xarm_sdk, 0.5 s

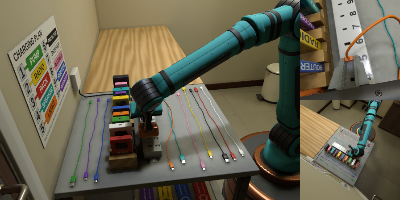R 739 28 856, 1 -60 -80, -100 -1 0, 15. Base. Camera 774 773 1399, -6 -85 -53, -99 10 -4
arm.set_servo_cartesian([739.3, 28.2, 856.2, -179.8, -36.6, -89.8])
arm.set_gripper_position(115)
base.move(0.0, 0.0, 0.0)

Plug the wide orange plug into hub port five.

arm.set_servo_cartesian([739.6, 28.6, 852.0, -180.3, -36.7, -89.5])
arm.set_gripper_position(0)
base.move(0.1, 0.1, 0.0)
